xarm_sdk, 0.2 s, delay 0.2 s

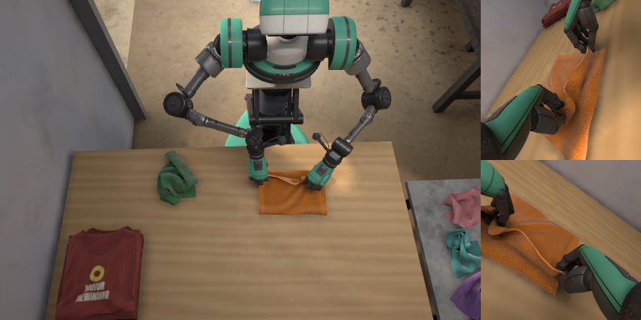R 453 -81 836, -13 14 -98, 99 2 -13, 0, tips 14 48 121, 24 56 126, 3 54 124, -13 50 122, -28 52 109. L 480 112 832, 0 0 -100, -70 72 0, 0, tips 15 -45 122, 22 -60 126, 4 -59 126, -13 -53 122, -27 -55 109. Base. Camera 963 -194 2176, -40 1 -92, 2 100 0
right.set_servo_cartesian([452.7, -81.4, 836.0, -172.5, -8.1, 90.3])
right.set_gripper_position(0)
right.move_thumb(14.1, 47.5, 121.4)
right.move_index(23.7, 55.5, 125.7)
right.move_middle(3.4, 54.4, 124.0)
right.move_ring(-12.5, 50.5, 121.7)
right.move_little(-27.9, 52.2, 109.4)
left.set_servo_cartesian([480.1, 112.4, 831.7, 179.9, -0.3, -135.8])
left.set_gripper_position(0)
left.move_thumb(15.4, -45.3, 121.8)
left.move_index(21.7, -60.4, 125.8)
left.move_middle(3.8, -58.7, 125.6)
left.move_ring(-12.8, -52.8, 121.6)
left.move_little(-27.3, -55.0, 109.1)
base.move(0.0, 0.0, 0.0)

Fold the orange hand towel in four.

right.set_servo_cartesian([451.1, -81.9, 838.1, -171.7, -7.0, 90.4])
right.set_gripper_position(179)
right.move_thumb(15.3, 27.7, 125.1)
right.move_index(20.7, 62.4, 125.2)
right.move_middle(3.8, 63.8, 125.5)
right.move_ring(-12.5, 61.5, 121.6)
right.move_little(-27.9, 63.9, 109.4)
left.set_servo_cartesian([477.0, 116.1, 834.8, 176.7, 0.2, -135.8])
left.set_gripper_position(200)
left.move_thumb(15.4, -26.6, 124.9)
left.move_index(20.6, -63.8, 125.7)
left.move_middle(4.5, -64.2, 125.1)
left.move_ring(-12.8, -62.8, 121.6)
left.move_little(-27.3, -64.4, 109.1)
base.move(0.0, -0.2, 0.0)
